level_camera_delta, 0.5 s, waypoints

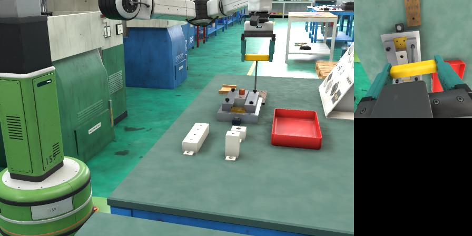R 276 217 1323, 0 100 0, 98 0 -19, 83. Base. Camera 398, 0 31 95, 100 1 0

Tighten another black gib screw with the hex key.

R499501500500624500490 B500500500
